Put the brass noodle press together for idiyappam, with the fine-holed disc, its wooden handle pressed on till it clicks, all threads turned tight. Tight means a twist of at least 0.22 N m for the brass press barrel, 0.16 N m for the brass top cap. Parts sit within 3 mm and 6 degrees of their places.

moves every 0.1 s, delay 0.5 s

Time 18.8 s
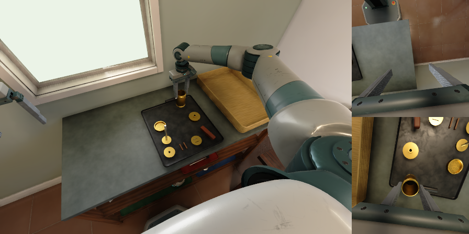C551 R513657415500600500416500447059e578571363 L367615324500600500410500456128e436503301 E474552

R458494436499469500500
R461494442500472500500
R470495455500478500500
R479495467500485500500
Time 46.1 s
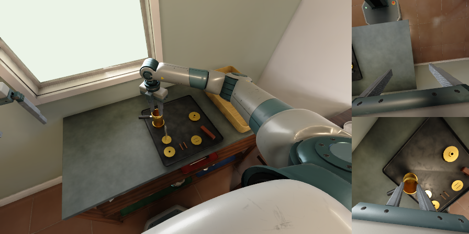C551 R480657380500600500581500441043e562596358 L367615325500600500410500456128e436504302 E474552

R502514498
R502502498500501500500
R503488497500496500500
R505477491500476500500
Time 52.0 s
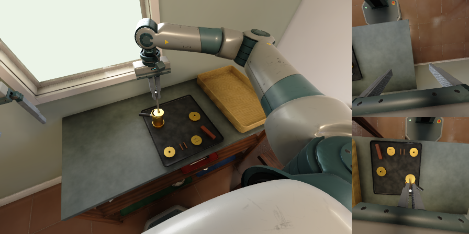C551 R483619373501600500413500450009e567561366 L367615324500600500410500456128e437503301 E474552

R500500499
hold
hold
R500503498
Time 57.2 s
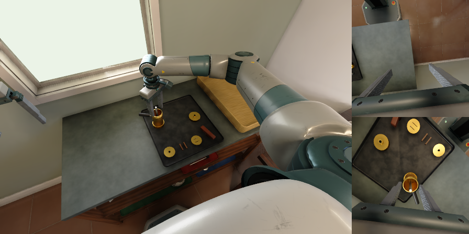C551 R481653378500600500445500417083e564578363 L367615324500600500410500456128e437503301 E474552

R515461502500517500500
R531458505500527500500
R549471509500534500500
R561491512500537500500
R567511514500538500500
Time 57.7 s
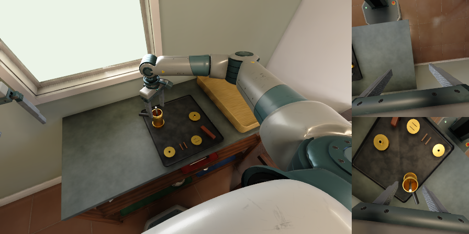C551 R481652378500600500444500417084e564577363 L367615324500600500410500456128e437503301 E474552

R568522514500538500500
R566530513500537499500
R564533513500537499500
R561538513500537499500
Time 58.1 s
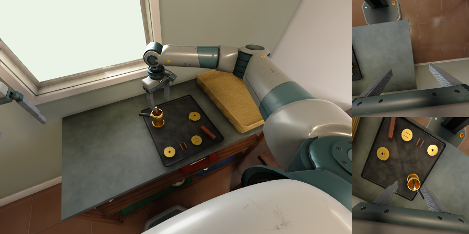C551 R491640381500600500423500436084e577572363 L367615324500600500410500456128e437503301 E474552

R557542512500537500500
R548546509500535500500
R537546507500531500500
R522539503500524500500
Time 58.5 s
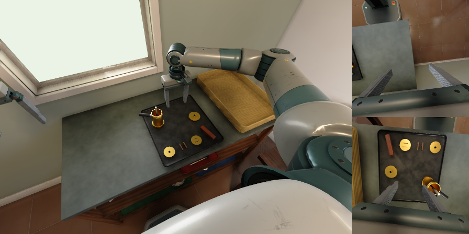C551 R512648385500600500404500474084e595575357 L367615324500600500410500456128e436503301 E474552

R512528502501517499500
R504515500
hold
R500501499500501500500
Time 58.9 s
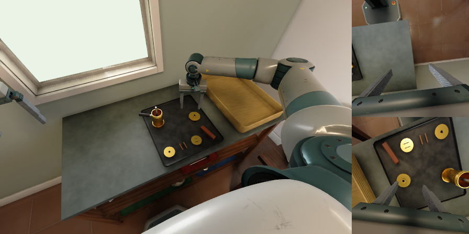C551 R530661389500600499401500514084e606580351 L367615324500600500410500456128e436503301 E474552

hold
hold
R500500499
R500509499
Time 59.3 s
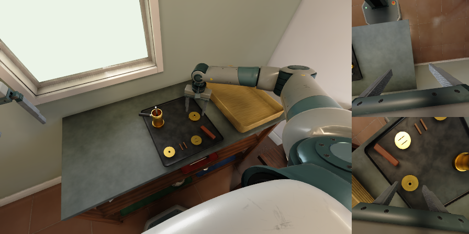C551 R534671390500600500405500533084e606583350 L367615324500600500410500456128e436503301 E474552

R500518498
R500525498501500500500
R500525498
R499520498
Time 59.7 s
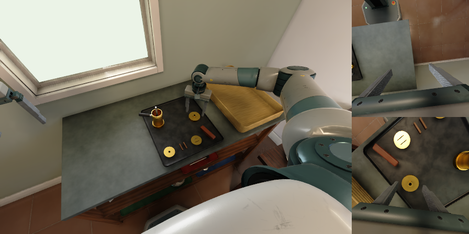C551 R534671390500600499406500533084e606583350 L367615324500600500410500456128e436503301 E474552

R500514499
R500508499
hold
hold
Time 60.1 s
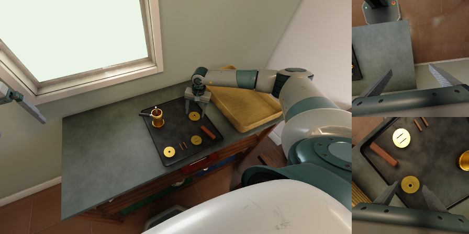C551 R534677390500600500406500533084e605586349 L367615324500600500410500456128e436503301 E474552

hold
hold
R500498498500500500460
R500498498500500500460
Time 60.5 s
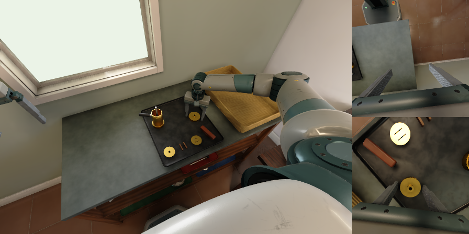C551 R534682390500600500406500533084e605588349 L367615324500600500410500456128e436503301 E474552

R499498499500500500460
R499499499500500500490
R498491499500497500490
R497476498500491500490
R488458496500480500500
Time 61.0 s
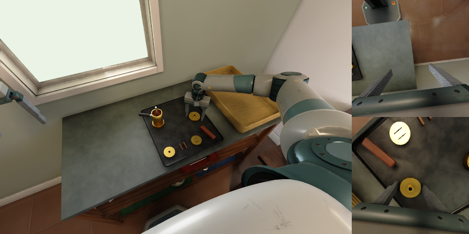C551 R534682390500600500406500533068e605588349 L367615324500600500410500456128e436503301 E474552

R474443493500467500500
R458437490500457500500
R445438487500452500500
R437444485500450500500e454479525
R432449484500450500500
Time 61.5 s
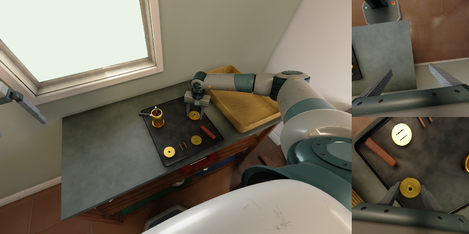C551 R533677390500600500403500525068e605586349 L367615324500600500410500456128e436503301 E474552

R430452483500450500500
R429453483500450500500
R430458483500451500500
R433466484500454500500
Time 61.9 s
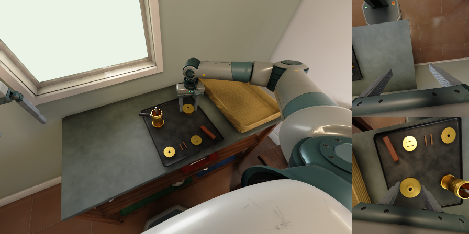C551 R518658387500600500403500476068e597579356 L367615324500600500410500456128e436503301 E474552

R444480486500462500500
R461496490501471500500
R478506494501482500500
hold
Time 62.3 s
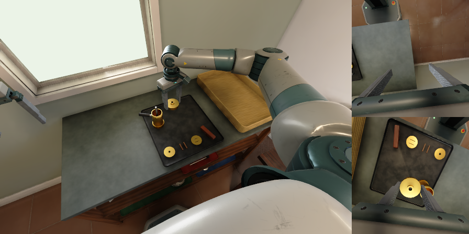C551 R496643382500600500431500428068e579572362 L367615324500600500410500456128e437503301 E474552

hold
R500500499500499501500
R500499498
hold
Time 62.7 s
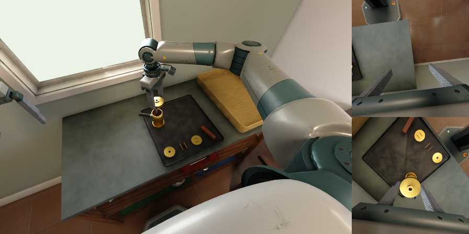C551 R481639378501600500462500407068e565570365 L367615324500600500410500456128e437503301 E474552

R500499498
R501503499
R501508499
R501514499
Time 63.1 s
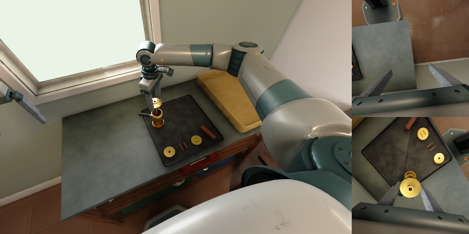C551 R480641378500600500465500406068e565571365 L367615324500600500410500456128e437503301 E474552

R501517498
R500515498
R500512498
R500508499
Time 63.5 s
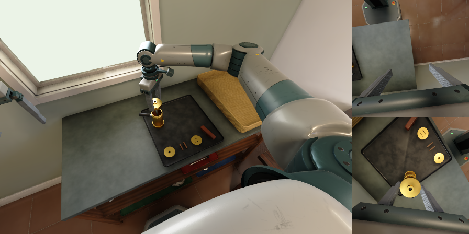C551 R480642378500600500465500406068e565572364 L367615324500600500410500456128e437503301 E474552

R500507499
R500504499
hold
hold
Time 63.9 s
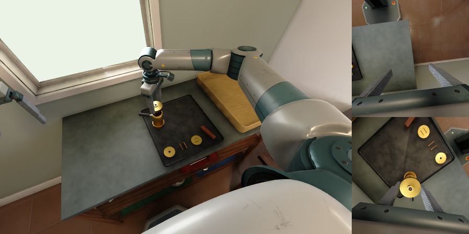C551 R480647378500600500465500406068e565574364 L367615324500600500410500456128e437503301 E474552

hold
R500505498
R500511498
R500517498
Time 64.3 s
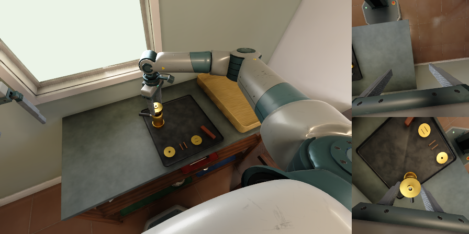C551 R481649378500600500465500406068e565575364 L367615324500600500410500456128e437503301 E474552

R499517499
R499514499
R500511499
R500508499
R500506499500504500500
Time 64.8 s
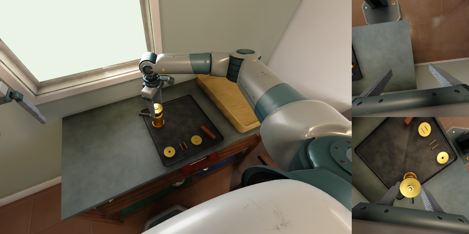C551 R481652378500600500465500406068e565577363 L367615324500600500410500456128e437503301 E474552

R500503499500523500500
R500503499500545500500
R500503499500563500500
R499503499500571500500
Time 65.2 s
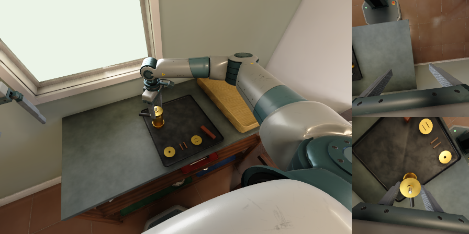C551 R481657378500600500465500406068e564579363 L367615324500600500410500456128e437503301 E474552

R499503499500573500500
R499503499500574500500
R500503499500574500500
R500503499500574500500
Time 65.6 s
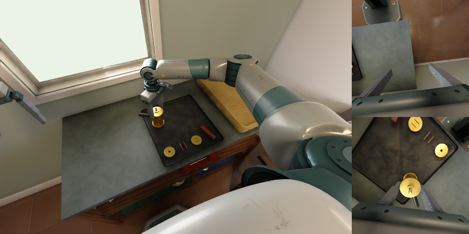C551 R480657378500600500433500426068e564581363 L367615325500600500410500456128e437503301 E474552

R500503499500574500500
R499503499500574500500
R499503499500574500500
R499503499500574500500
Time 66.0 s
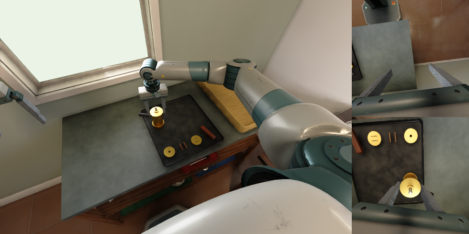C551 R480657378500600500400500497068e563585362 L367615325500600500410500456128e436503301 E474552

R500503499500574501500
R500503499500574501500
R500503499500575501500
R499503499500575500500
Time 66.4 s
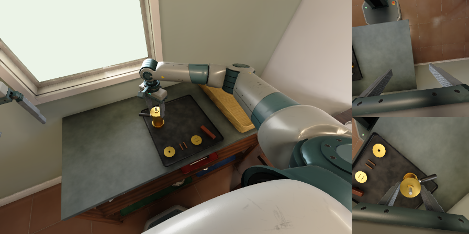C551 R480657378500600500429500571068e563589360 L367615325500600500410500456128e436503301 E474552

R499503499500575500500
R499503499500574500500e494521490
R500503499500574500500
R500503499500574500500
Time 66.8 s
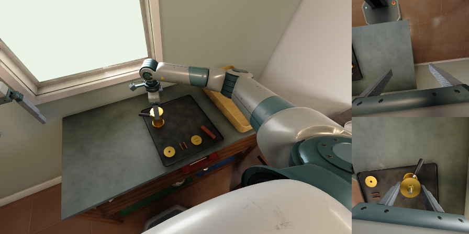C551 R480658378500600500503500600068e563593359 L367615325500600500410500456128e437503301 E474552

R500503499500574500500
R500502499500574500500
R500502499500574500500
R500502499500574500500
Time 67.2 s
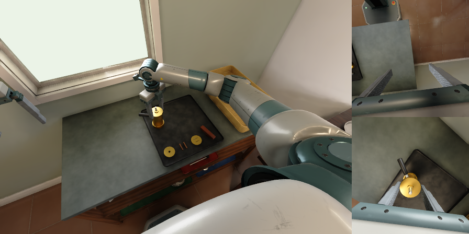C551 R480658379500600500575500566068e561599356 L367615325500600500410500456128e436503301 E474552

R500502499500575500500e489525485
R500502499501575500500
R500502499501575500500
R500502499500570500500
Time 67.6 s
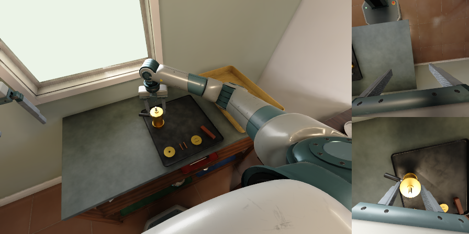C551 R480658379500600500600500490068e560605353 L367615325500600500410500456128e436503301 E474552

R500502499500551500500
R500502499500529500500
hold
hold
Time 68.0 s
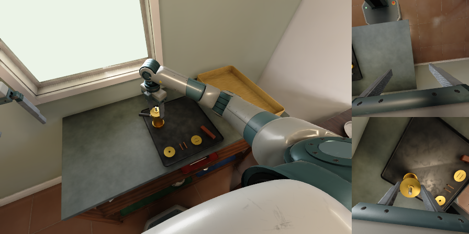C551 R480658378500600500560500420068e557612348 L367615325500600500410500456128e437503301 E474552

hold
hold
R499500499500501500512
R499498499500497500500e503492506
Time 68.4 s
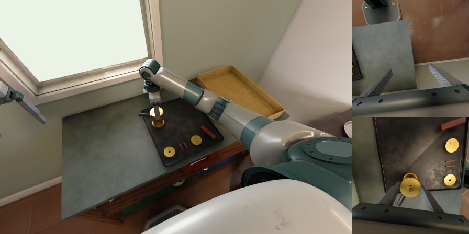C551 R480658379500600500521500402068e555616346 L367615325500600500410500456128e437503301 E474552

R499497499500479500500e513472519
R500496499500457500500e520456529
R502498498500440500500e519456527
R502499498500433500500
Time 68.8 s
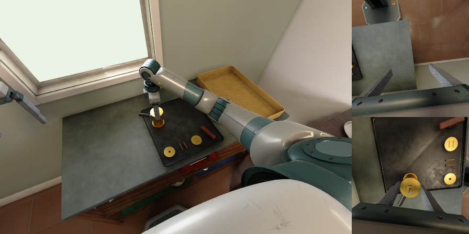C551 R480658379500600500520500402080e554616346 L367615325500600500410500456128e437503301 E474552

R501499499499431501500
R500499499499430501500
R500498499500430500500
R500499499500430500500
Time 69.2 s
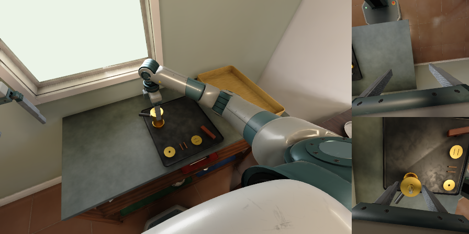C551 R480658378501600500553500415080e559606352 L367615324500600500410500456128e437503301 E474552

R500498498500430500500
R500499499500430500500
R501499499500430500500
R500499499500430501500
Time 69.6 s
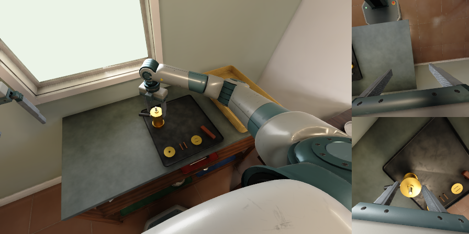C551 R480658378500600500597500476080e562599356 L367615324500600500410500456128e437503301 E474552

R500499499499430500500
R500498499500430500500
R500498499500430500500
R500499499500430500500
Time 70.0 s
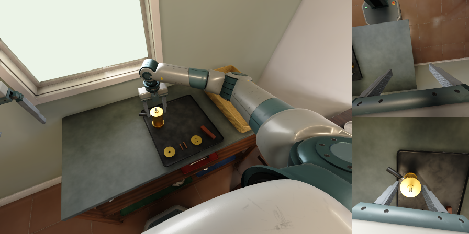C551 R480658378500600500586500552080e563593358 L367615324500600500410500456128e437503301 E474552

R500499499500430500500
R500499499500430500500
R500498499500430500500
R501499498500430500500
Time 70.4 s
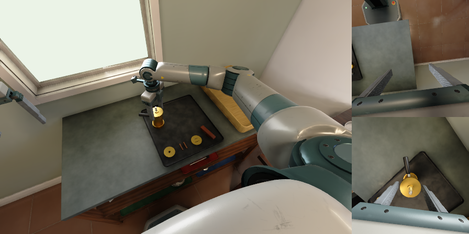C551 R480658378500600500524500597080e563589360 L367615324500600500410500456128e437503301 E474552

R500499499500430500500
R500499499500430500500
R500499499500430500500
R500498499500430500500
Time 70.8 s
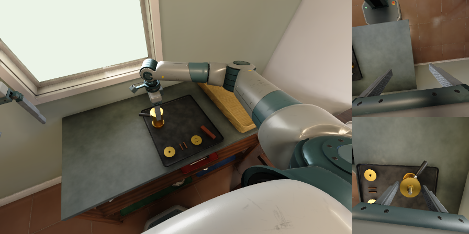C551 R480658378500600500449500586080e564585361 L367615324500600500410500456128e437503301 E474552

R500499499500430500500
R500499499500429500500
R500499499500429499500
R500499498500433500500
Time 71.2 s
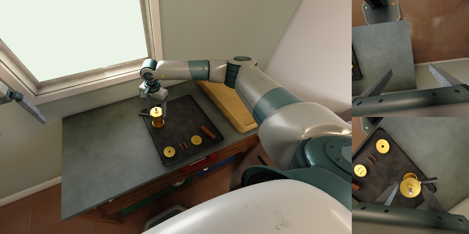C551 R480658378500600500403500525080e564581362 L367615324500600500410500456128e437503301 E474552

R500499498500452500500
R500498499500473500500
hold
R500499499
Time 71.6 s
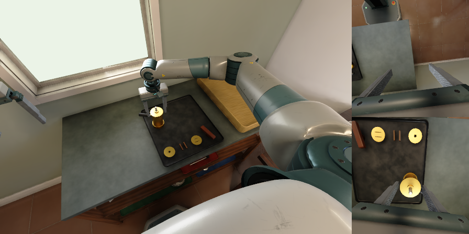C551 R480658378500600500414500449080e564578363 L367615324500600500410500456128e437503301 E474552

hold
hold
R500499499500500500460
R500499499500500500460
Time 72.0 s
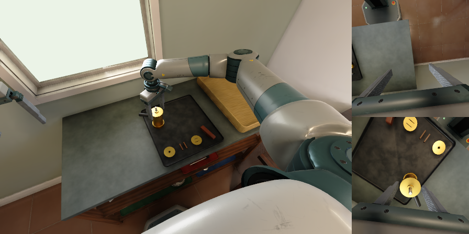C551 R480657378500600500442500418080e563576364 L367615324500600500410500456128e437503301 E474552

R500499499500500500460
R500499499500500500490
R500500499500503500490
R500502498500509500490
R500503498500522500500
R500503498500541500500
